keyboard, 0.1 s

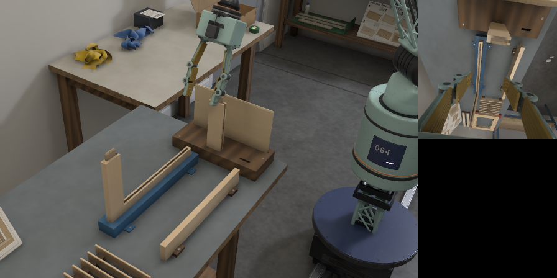R 14 741 1268, -25 90 -37, 84 1 -54, 82. Base. Camera 1037, 3 58 81, 100 -5 0

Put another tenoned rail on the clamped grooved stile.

> d13 r5 w15
